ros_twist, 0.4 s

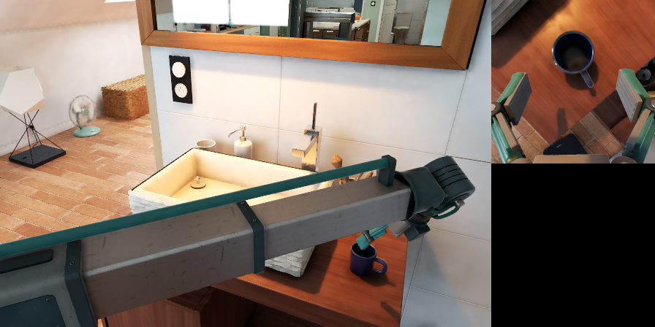R 761 -540 120, 32 38 -87, 77 -64 0, 88. Base. Camera 46 -544 626, 82 37 -44, 42 -91 0

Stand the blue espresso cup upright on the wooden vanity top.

finished: true
